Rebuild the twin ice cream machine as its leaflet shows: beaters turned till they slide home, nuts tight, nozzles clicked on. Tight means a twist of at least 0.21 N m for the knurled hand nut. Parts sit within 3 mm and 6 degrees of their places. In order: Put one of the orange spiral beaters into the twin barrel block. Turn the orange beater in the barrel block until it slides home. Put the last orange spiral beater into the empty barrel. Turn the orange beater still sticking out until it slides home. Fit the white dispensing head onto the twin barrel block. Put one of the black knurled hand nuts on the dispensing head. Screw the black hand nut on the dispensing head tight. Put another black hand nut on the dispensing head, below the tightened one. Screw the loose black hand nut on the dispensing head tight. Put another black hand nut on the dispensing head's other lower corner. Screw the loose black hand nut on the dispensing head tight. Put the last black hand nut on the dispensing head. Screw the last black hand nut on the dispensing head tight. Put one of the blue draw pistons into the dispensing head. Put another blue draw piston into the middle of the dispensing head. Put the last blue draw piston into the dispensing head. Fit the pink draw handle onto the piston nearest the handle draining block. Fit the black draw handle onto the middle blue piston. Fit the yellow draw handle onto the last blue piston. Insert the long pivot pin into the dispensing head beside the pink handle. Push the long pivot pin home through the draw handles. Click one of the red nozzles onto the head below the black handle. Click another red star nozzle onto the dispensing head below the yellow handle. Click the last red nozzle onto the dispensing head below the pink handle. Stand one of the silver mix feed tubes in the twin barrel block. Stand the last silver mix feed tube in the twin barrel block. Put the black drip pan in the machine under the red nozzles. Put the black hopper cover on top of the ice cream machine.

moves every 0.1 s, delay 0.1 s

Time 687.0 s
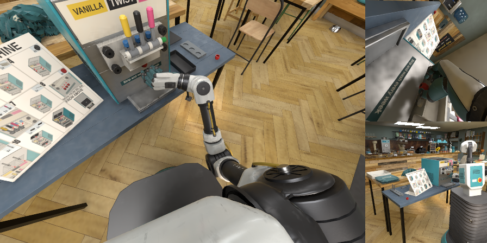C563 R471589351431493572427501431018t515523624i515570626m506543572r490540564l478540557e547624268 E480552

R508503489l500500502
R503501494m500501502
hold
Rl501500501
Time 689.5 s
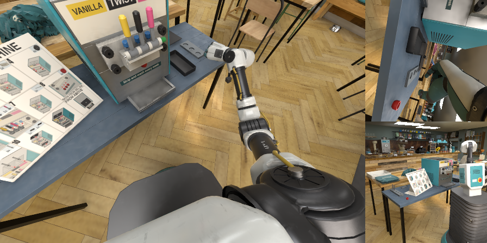C563 R551607418512552584402496517024t515520624i515574626m506544574r490540566l478539560e570598300 E480552

R524504524493509498500
R513501512496506498500
hold
hold
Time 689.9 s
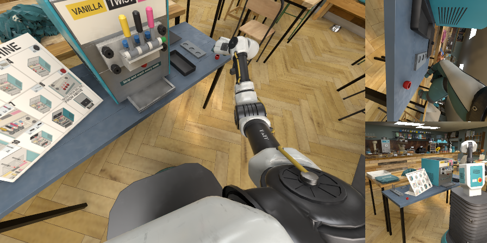C563 R561609427523559577404500529024t515520624i515574626m506544574r490540566l478539560e566592306 E480552

R498497499
hold
hold
hold
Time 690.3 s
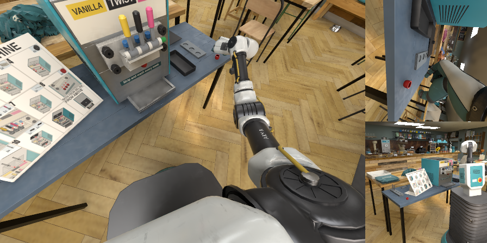C563 R561609427524559577404500529024t515520624i515574626m506544574r490540566l478539560e565592306 E480552

R500503500504500499500
R500509501508500498500
R501518503512500497500
R501521505515500496500
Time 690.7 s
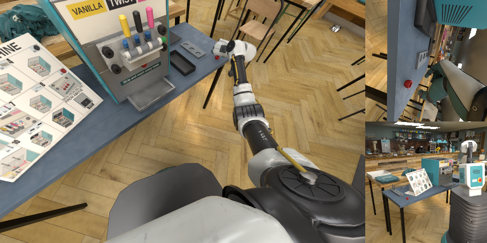C563 R561613428525551582404500529024t515520624i515574626m506544574r490540566l478539560e565595304 E480552

R501525506517500495500
R501524506518500494500
R503520507514500495500
R504515509509500497500
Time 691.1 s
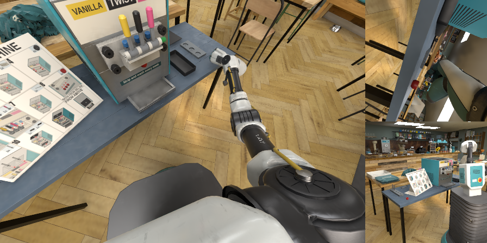C563 R562622432527530591404500529024t515520624i515574626m506544574r490540566l478539560e564598302 E480552

R503509511505500499500
R503505511
R502502508
R502500505
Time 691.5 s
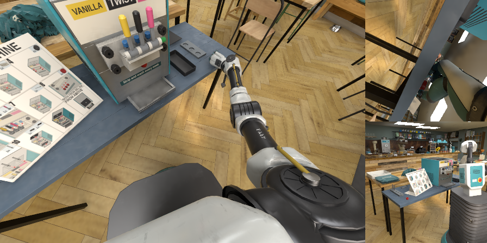C563 R564626437528526593404499529024t515520624i515574626m506544574r490540566l478539560e562590309 E480552

R500499501
hold
hold
hold
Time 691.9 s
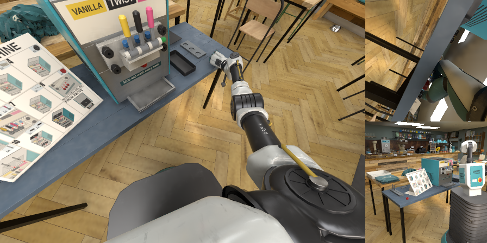C563 R564627438528526593404500529024t515520624i515574626m506544574r490540566l478539560e561586311 E480552

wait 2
Rt500505500i500494500
hold
Ri500494500
Rt500503500i500494500
Rt500503500i500494500
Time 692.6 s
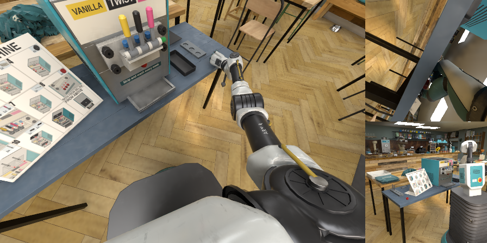C563 R564627438528526593404500529016t515524624i515568626m506544574r490540566l478539560e561586311 E480552

Rt500504500i500496500
Rt500503499i500496498l500500499
Rt500507498i501492497m500500497r500500498l501501498
Rt501511497i502488496r500500497l501501497
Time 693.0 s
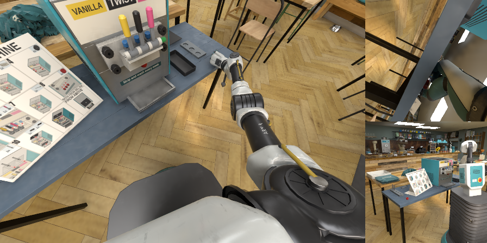C563 R564627438528526593404500529015t515525624i515565625m506544574r490540566l478539559e561586311 E480552

Ri502490497m500500497r500500497
Rm500500497r500500497l501500497
Rm500500497r500500497
Rm500500497r500500497l500500498
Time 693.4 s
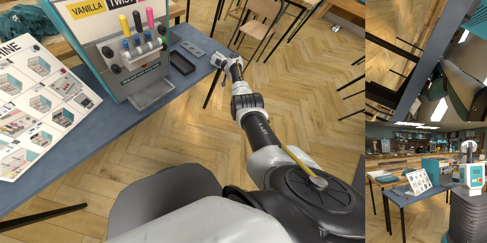C563 R564627438528526593404500529013t515526624i516564625m506544570r490540562l479540556e561586311 E480552

Rm500500497r500500497l500500498
hold
Rm500500497r500501497l500501498
hold
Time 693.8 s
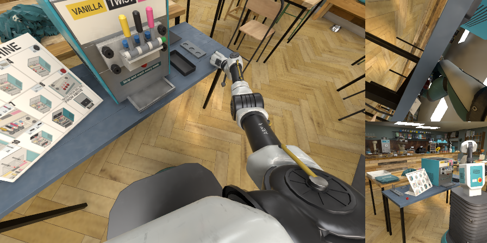C563 R564627438528526593404500529013t515526624i516564625m507544567r490540559l479540553e561586311 E480552

R499494497i501490498m500500497l500501498
R499489497
R499481497m500501498r500501499l500501499
R499475496
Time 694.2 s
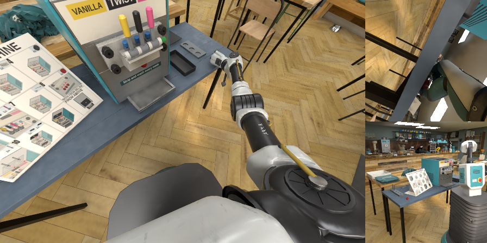C563 R564625438528526593404500529013t516526624i516564625m507544563r490541557l478541551e562588310 E480552

R495470493501499500500
R487470486503497500500r499501499
R475474476505494500500
R463480464507490500500
